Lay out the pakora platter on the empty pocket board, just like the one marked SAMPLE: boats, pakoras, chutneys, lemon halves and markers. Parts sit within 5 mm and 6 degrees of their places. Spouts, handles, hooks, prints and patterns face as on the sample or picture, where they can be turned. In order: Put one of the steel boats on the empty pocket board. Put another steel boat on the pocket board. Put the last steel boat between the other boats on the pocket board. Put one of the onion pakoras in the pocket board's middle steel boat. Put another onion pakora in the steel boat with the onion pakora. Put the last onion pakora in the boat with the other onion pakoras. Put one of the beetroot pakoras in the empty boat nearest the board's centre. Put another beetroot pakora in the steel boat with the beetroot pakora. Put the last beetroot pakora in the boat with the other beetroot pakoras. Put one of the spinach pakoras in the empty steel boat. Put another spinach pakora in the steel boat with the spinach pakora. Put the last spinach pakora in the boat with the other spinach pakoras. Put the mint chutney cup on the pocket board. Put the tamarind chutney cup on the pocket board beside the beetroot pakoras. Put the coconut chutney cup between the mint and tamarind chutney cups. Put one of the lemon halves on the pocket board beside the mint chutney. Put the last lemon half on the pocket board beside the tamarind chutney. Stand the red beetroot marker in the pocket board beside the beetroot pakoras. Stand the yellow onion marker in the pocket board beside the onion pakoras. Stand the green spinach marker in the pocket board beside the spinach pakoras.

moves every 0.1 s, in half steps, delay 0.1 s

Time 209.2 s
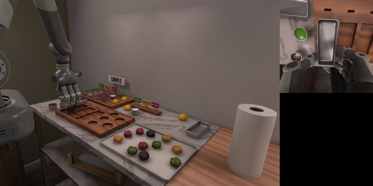C517 R410584472502600500577499436050t500463675i530535678m500535678r470536678e408438409

hold
hold
R503498503500500504500
R506498507500500506500
R507500505500500506500
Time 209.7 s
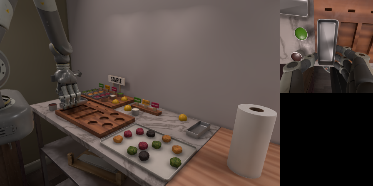C517 R410584472501600500577500436050t500463675i530535678m500535678r470536678e409438410

R503502503500500506500
R502508501495500502500
R501516498489500496500
R498516499489498494500
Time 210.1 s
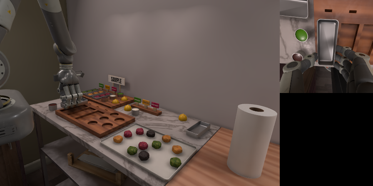C517 R411584473497600498576501436050t500463675i530535678m500535678r470536678e412439411

R497510501491500495500t500525493i500484496m500484496
R500506506
R498504510
R500508504506500502500
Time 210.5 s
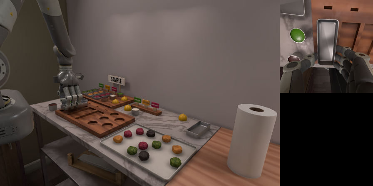C517 R411587473500600492577495436050t500463675i530535678m500535678r470536678e410442416

R503508499512500507500
R503508493512500507500
R503506493507500505500
R500504494503500503500
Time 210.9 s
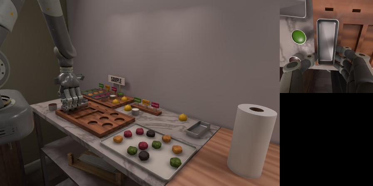C517 R411589474498600499577501436050t500462675i530535678m500535678r470536678e412441414

hold
hold
hold
hold
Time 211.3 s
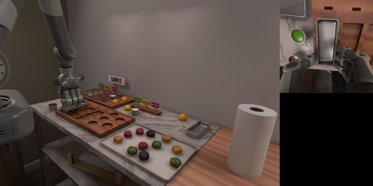C517 R411589473497600501577503436050t500462676i530535678m500535678r470535678e412440413

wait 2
R498500499
R497500497
R496500494
R498500495
R499502497496500500500
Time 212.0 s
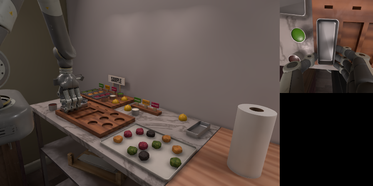C517 R410589472497600501577503436050t500462676i530535678m500535678r470535678e412440413

R499502502491500501500
R499500504491500501500
hold
hold
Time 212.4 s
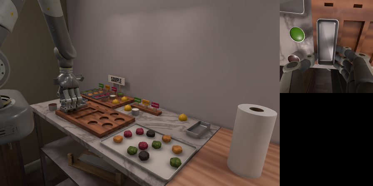C517 R410589472496600496576500436050t500462676i530535678m500535678r470535678e412441415

hold
R503502499506500500500
R503502497508500501500
R503502497506500500500
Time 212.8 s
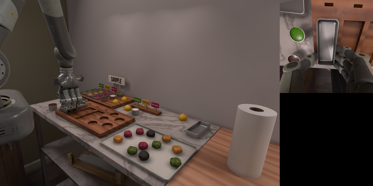C517 R410589472496600498577502436050t500462676i530534678m500535678r470535678e412441414

hold
hold
R499502502t500520495i500489497m500488497r500490498
Rt500507499i500496499m500496499r500497499
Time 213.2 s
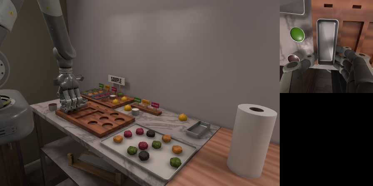C517 R410589472497600500577503436050t500462676i530534678m500535678r470535678e412440413

Rt500499500i500501500m500501500r500501500
R500500500t500498500i500502500m500502500r500502500
R500500500t500498500i500502500m500502500r500502500
R500496500
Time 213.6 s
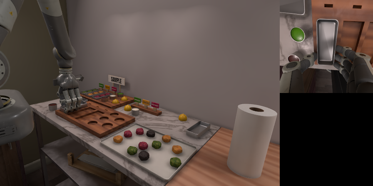C517 R410589472497600500577503436054t500460676i530536677m500536678r470537678e412440413

R500474500m500501500r500501500
R499452504500496500500t500496499i500505500m500505500r500504500
R499450519500484500500t500496500i500506501e505486476
R500462534500470500500r500504500
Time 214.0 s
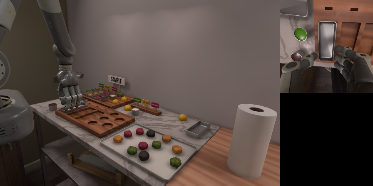C517 R410584472496600500577503437057t500458676i530538677m500538678r470539678e411438409

R501480543500464500500m500502500
R498492544502462501500i500501500
R498500544503462499500
R501500543503462499500
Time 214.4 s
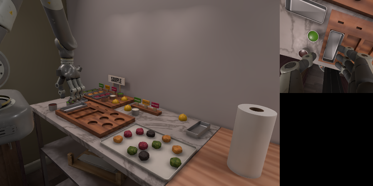C517 R410578481496600500591503458063t500456676i530542678m500542678r470542678e414439411

R497500542500462500500
R499500542501462498500
R498500544503462499500
R497500544502462501500
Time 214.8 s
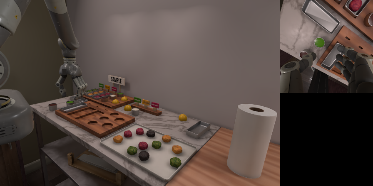C517 R410578491498600500599502487064t500455676i530543678m500542678r470542678e416444417

R499500542502462501500
R501500543501462498500
R499500542501462498500
R498500544503464499500
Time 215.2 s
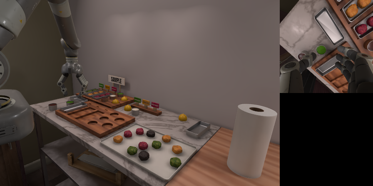C517 R410578500498600499599502516064t500455676i530543678m500542678r470542678e419449423

R501500543503464499500
R499500542500462500500
R498500544500462500500
R498502544503462499500
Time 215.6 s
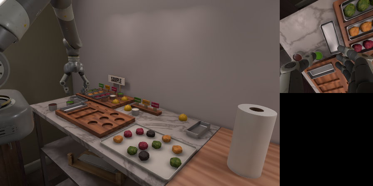C517 R409578510499600499590502544064t500455676i530543678m500542678r470542678e421454429

R499504542503464499500
R499510538501466498500e511534528
R500522530500474500500
R501530520502484501500
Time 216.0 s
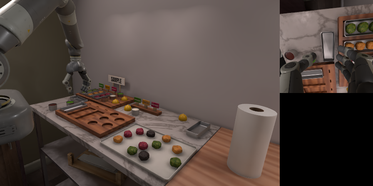C517 R409580519500600499574501568064t500455676i530543678m500542678r470542678e423461435

R501520509
R499506502500498500500
hold
hold
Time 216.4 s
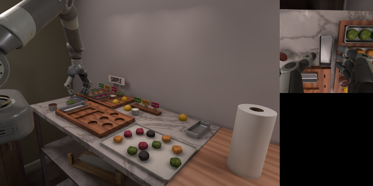C517 R409584522499600500568501573064t500455676i530543678m500542678r470542678e424465438

hold
R496512492503500499500
R493528489
R493532491501500498500
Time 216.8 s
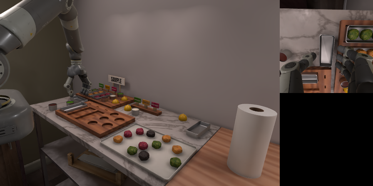C517 R408586521500600500568500573064t500455676i530543678m500542678r470542678e423465437

R496526494
R495516492
R490506488
R488500487
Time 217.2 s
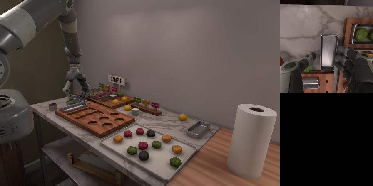C517 R407591519500600500568499573064t500455676i530543678m500542678r470542678e423466439

R488500487
R492500493
R496500499
R501506503
